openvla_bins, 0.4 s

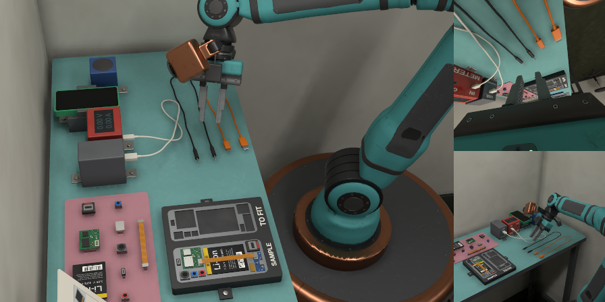R -34 -73 1343, -11 97 20, 99 12 -4, 25. Camera 1806, 5 -71 -70

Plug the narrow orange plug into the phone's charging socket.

146 135 148 131 90 89 57
